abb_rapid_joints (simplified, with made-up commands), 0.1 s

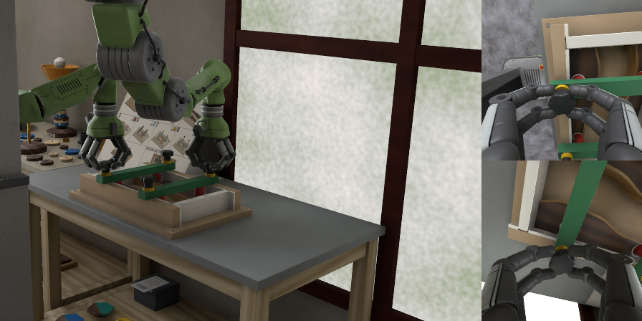R joints -24 23 19 58 137 124 52, 549 13 885, 0 0 -100, -33 94 0, 14, tips 19 -15 129, 18 15 129, -18 15 129, -18 -15 129. L joints -1 -37 42 103 128 137 -55, 333 191 882, 0 0 -100, 100 -8 0, 17, tips 19 16 129, 18 -17 129, -18 -14 128, -18 14 128. Torso joints 790. Base. Camera -623 -1185 1333, 71 66 -24, 69 -73 4
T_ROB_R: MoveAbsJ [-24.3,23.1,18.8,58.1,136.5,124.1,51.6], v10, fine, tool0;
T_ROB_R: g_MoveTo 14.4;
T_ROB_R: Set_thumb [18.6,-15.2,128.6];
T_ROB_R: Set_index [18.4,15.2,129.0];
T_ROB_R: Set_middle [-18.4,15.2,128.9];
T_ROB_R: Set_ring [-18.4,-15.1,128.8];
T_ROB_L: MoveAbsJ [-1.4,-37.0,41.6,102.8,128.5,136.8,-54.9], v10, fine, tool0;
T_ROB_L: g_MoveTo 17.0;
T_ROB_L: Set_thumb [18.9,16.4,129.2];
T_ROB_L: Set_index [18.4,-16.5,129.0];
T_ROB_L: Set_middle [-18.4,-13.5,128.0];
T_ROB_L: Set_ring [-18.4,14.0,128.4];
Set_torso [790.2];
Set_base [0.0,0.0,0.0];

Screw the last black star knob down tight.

T_ROB_R: MoveAbsJ [-24.3,24.5,15.9,60.2,135.9,125.2,82.4], v150, fine, tool0;
T_ROB_R: g_MoveTo 0.3;
T_ROB_R: Set_thumb [18.5,-9.6,125.5];
T_ROB_R: Set_index [18.4,4.8,123.0];
T_ROB_R: Set_middle [-18.4,5.7,123.6];
T_ROB_R: Set_ring [-18.4,-5.0,123.0];
T_ROB_L: MoveAbsJ [-1.0,-40.1,46.2,100.0,130.7,133.7,-84.7], v200, fine, tool0;
T_ROB_L: g_MoveTo 2.5;
T_ROB_L: Set_thumb [18.7,11.4,126.2];
T_ROB_L: Set_index [18.4,-4.3,122.2];
T_ROB_L: Set_middle [-18.4,-5.0,123.2];
T_ROB_L: Set_ring [-18.4,6.1,124.3];
Set_base [0.1,0.0,0.0];
